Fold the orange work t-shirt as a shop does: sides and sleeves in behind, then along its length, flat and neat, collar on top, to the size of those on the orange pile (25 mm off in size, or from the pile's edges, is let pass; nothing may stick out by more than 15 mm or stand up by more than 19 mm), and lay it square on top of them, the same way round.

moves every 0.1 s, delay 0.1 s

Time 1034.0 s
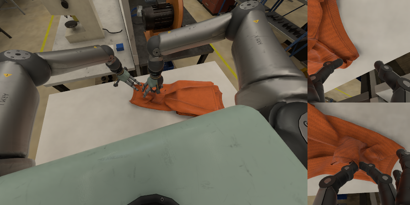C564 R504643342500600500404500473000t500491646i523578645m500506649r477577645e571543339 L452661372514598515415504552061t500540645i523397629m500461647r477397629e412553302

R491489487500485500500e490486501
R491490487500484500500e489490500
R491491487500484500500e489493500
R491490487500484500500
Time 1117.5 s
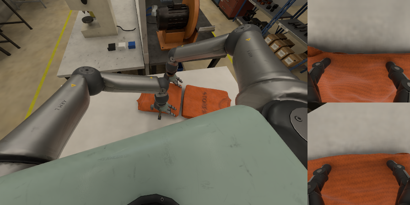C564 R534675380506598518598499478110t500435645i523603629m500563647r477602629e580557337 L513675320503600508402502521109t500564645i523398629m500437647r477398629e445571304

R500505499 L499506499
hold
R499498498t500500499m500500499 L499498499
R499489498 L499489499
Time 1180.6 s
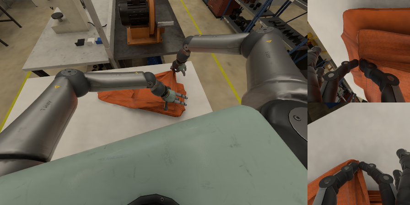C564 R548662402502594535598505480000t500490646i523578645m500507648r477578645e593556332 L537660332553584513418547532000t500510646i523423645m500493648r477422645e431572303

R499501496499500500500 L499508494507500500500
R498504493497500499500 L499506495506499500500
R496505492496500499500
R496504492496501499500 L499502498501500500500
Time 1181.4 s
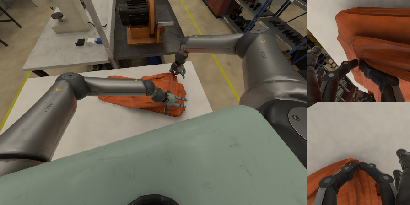C564 R547665397503597526598502479000t500490646i523578645m500507648r477578645e590558333 L537663331553582523418543536000t500510645i523423645m500493648r477422645e430575302

R497498488494501499500
R498497486494500500500
R499495486494500500500
R500493485493500500500
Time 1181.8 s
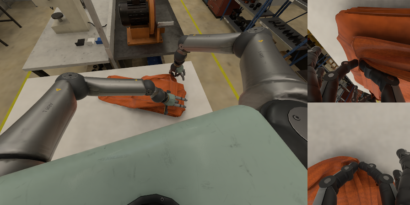C564 R545665392504598517598499478000t500490646i523578645m500507648r477578645e588557334 L537663331553582523418543536000t500510645i523423645m500493648r477422645e430575302

R498492486493500500500
R498492486493500499500
R499493486493500499500
R499494486493500500500
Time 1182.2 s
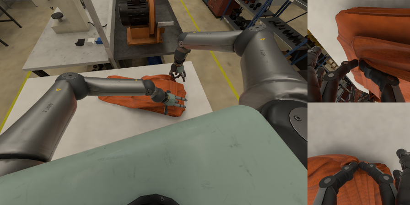C564 R545662385505600505598496478000t500490646i523578645m500507648r477578645e587556335 L537663331553582523418543536000t500510645i523423645m500493648r477422645e430575302

R499494486493500500500
R499494486493500500500
R499495486493500500500e493497503
R499496486494500500500e494496503
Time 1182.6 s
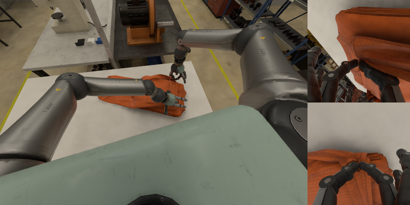C563 R545660380505600495598495479000t500490646i523578645m500507648r477578645e586554335 L537663331553582523418543536000t500510645i523423645m500493648r477422645e430575302

R499497486494500500500e494495502
R499498485494500500500e493495503
R498499484494500500500e494496501
R498499483494500500500
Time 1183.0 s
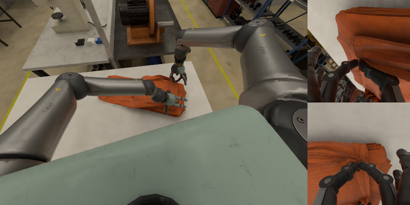C564 R545659374504599487598493479000t500490646i523578645m500507648r477578645e585552336 L537663331553582523418543536000t500510645i523423645m500493648r477422645e430575302

R498500482495500500500
R498500483495500500500
R499500483495500500500
R498499484496499500500e498498500
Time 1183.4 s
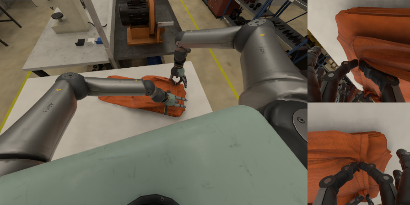C563 R544660367504598478598491480000t500490646i523578645m500507648r477578645e585553336 L537663331553582523418543536000t500510645i523423645m500493648r477422645e430575302

R498500484496499500500e496494501
R497500485496500500500e496496502 Le502498501
R498500486497500500500
R498500487497500500500
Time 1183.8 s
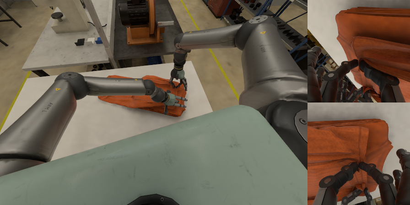C564 R543659361504596474598490481000t500490646i523578645m500507648r477578645e585551336 L537663331553582523418543536000t500510645i523423645m500493648r477422645e430574303

R499500491
hold
hold
hold
hold
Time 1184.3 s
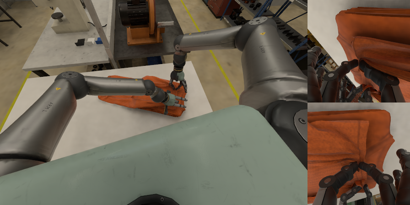C563 R543660358504596471598490481000t500490646i523578645m500507648r477578645e586551336 L537663331553582523418543536000t500510645i523423645m500493648r477422645e430574303

hold
hold
R500499499
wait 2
R501503497 L500500499
R501506495 L500498500
R501507495
R500505496
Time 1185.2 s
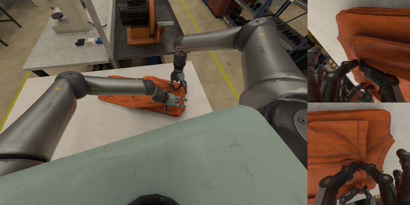C564 R543661357504596471598490481000t500490646i523578645m500507648r477578645e586552335 L537663331553582523418543536000t500510645i523423645m500493648r477422645e430574303

hold
hold
hold
hold
R501500498t500512494i500502499m500480490r500502499 L501499498t500489495i500497499m500520490r500498499
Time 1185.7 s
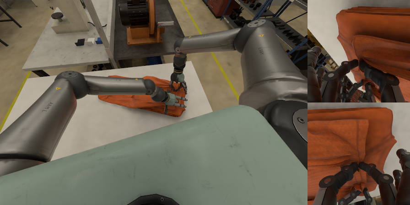C564 R543663356504596471598490481000t500490646i523578645m500507648r477578645e586553335 L537663331553582522418543536000t500510645i523423645m500493648r477422645e430574303

R502500497t500496498i500511494m500500496r500512494 L502497497t500505499i500488494m500500497r500489494
R503500497t500477500i500514492m500523499r500520488 L503497497t500523500i500485492m500477499r500482490
R503499498t500472500i500518489m500531499r500516490 L503498497t500526500i500482489m500469499r500483489
R502498498t500473499i500516489m500529500r500512491 L502498497t500529499i500485489m500471500r500487491
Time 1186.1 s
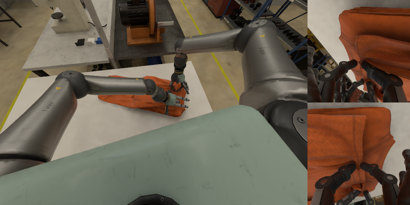C564 R545663356504596471598490481029t500476646i523592637m500523647r477594636e587553335 L538662330553582522418544536027t500523645i523408637m500477647r477406637e431574303

R502498498m500516499r500509493 L501499498t500526498i500490492r500491493
R502499498t500490499 L500500498t500523498m500494499r500494495
R502498499t500497500i500502498m500502500 L500499498t500520499i500496496m500498500
R501492499 L499492499t500517499
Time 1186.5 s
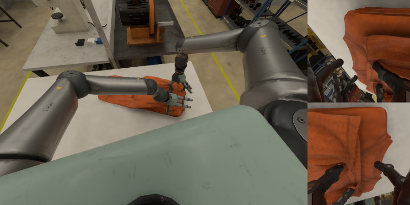C563 R546663356504596471598490481061t500460645i523602630m500538646r477602630e588553335 L540661330553582522418544537059t500538643i523401632m500462646r477398630e431574303

R500485499 L498484499t500514500r500498498
R499481498i500502498 L498480499
R499481498 L499480498t500496502
R499481499502500501500 L495482497498501500500t500489502
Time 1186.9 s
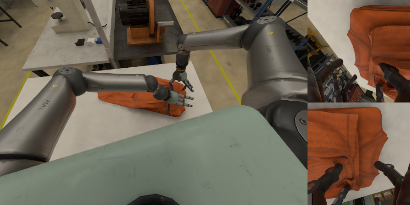C564 R546656355504596471598490481061t500460645i523601631m500539647r477603629e590549334 L539653329553582522418543536073t500552643i523401632m500461646r477399631e430569304

R498483501504500501500 L491485496496501499500t500488502
R494484505505501501500 L483487494496501499500e482490499
R489485510506501501500 L476487492496501499500e476490497
R484485514507500502500 L468489490495500499500e469491494
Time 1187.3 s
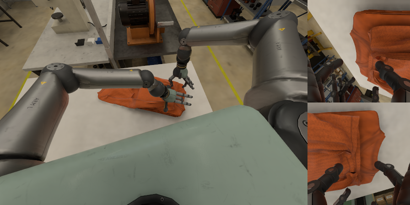C564 R544650358502597477598493480061t500460645i523601631m500539647r477603629e593546333 L534648328554582518418546535062t500542645i523401632m500461646r477399631e425566304

R481486516508500502500e491488504 L464490489495500499500e466491492
R480487519508501502500e486484505 L462491489495501499500
R480488519508501502500 L464492489495501499500
R481490518507501502500 L465493491495501499500
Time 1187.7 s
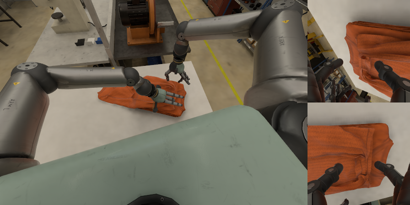C564 R537645366500599488598498479061t500460645i523601631m500539647r477603629e590541334 L519644324555583511419550532061t500540645i523401632m500461646r477399631e412563301

R481491516507500501500 L467494492496501500500
R482492515506500501500 L469494493496500501500
R481492516506500501500 L469494492496500502500
R481493515506500501500 L470494493497500502500
